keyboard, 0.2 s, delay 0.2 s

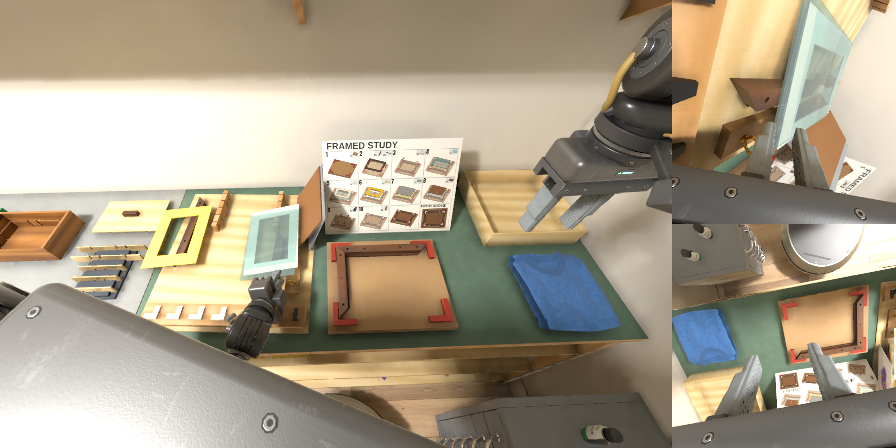R 296 301 243, 0 100 0, -100 0 -8, 50. L -160 701 357, 11 47 87, -20 -85 49, 20. Base. Head 20 52. Camera 763, 0 79 62, 100 0 0

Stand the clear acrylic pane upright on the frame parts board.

L> d2 f4 w5
